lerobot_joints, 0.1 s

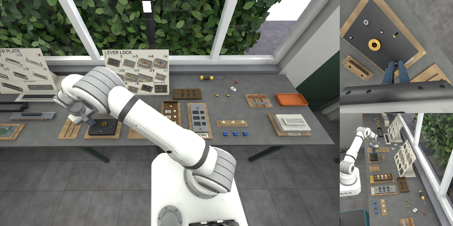R joints -60 56 73 0 51 -168, 390 578 66, 0 1 -100, -74 67 1, 10. Torso joints 545. Base. Camera -7 145 742, 54 -4 -84, -7 -100 0
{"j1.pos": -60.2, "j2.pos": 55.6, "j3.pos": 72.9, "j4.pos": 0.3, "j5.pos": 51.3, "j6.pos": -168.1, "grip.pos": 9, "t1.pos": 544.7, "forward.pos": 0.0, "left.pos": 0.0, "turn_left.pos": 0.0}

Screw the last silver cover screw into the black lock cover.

{"j1.pos": -60.2, "j2.pos": 55.6, "j3.pos": 72.9, "j4.pos": 0.3, "j5.pos": 51.2, "j6.pos": -168.0, "grip.pos": 0, "t1.pos": 544.7, "forward.pos": 0.0, "left.pos": 0.0, "turn_left.pos": 0.0}
